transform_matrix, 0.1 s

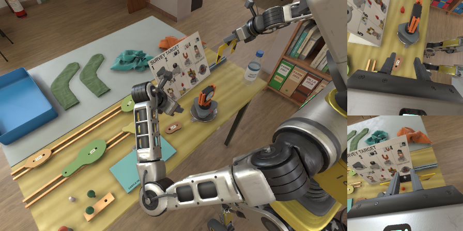R 536 -194 283, 71 6 -70, 9 -100 1, 27. L 440 181 185, 5 -61 -79, -100 -8 0, 48. Base. Camera 70 479 774, 46 -36 -81, -61 -79 0
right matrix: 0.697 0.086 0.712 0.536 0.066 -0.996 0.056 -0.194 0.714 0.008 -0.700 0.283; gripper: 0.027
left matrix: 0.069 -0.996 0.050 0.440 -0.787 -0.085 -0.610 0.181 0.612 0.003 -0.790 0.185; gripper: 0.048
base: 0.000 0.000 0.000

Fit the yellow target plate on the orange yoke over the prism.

right matrix: 0.695 0.091 0.714 0.505 0.066 -0.996 0.062 -0.150 0.716 0.004 -0.698 0.284; gripper: 0.000
left matrix: 0.069 -0.996 0.051 0.440 -0.787 -0.085 -0.610 0.181 0.613 0.002 -0.790 0.185
